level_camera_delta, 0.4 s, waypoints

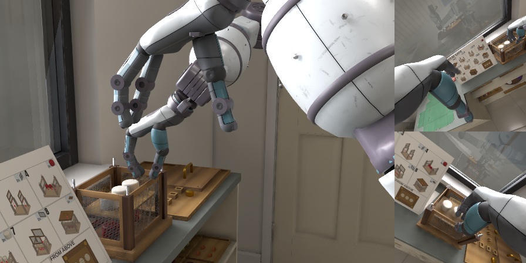R -124 361 1133, -5 100 1, -95 -5 30, 17, tips 21 39 154, 34 77 154, 9 76 155. L -27 132 664, 0 100 -1, 94 0 -33, 119, tips 21 14 152, 30 -130 154, 6 -130 154. Base. Camera 543, 0 23 97, 100 0 0

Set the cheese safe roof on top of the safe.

R518460583499504499501t500500500i500500500m500501500 L501500501 B500500500
